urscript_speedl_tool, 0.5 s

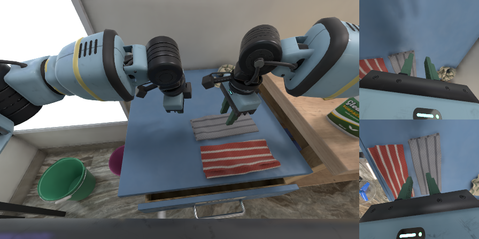R 149 337 279, -1 100 5, -22 -5 97, 35. L 4 342 330, 17 93 33, 5 -34 94, 30. Base. Head 0 52. Camera 572, 0 79 62, 100 0 0

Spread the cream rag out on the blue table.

speedl(in_tool([0.000, 0.000, 0.000, 0.00, 0.00, 0.00]), a=5) # right
rq_move(174) # right
speedl(in_tool([0.000, 0.000, 0.000, 0.00, 0.00, 0.00]), a=5) # left
rq_move(186) # left
set_base([0.026, -0.039, -0.420])
set_head([0.00, 0.00])
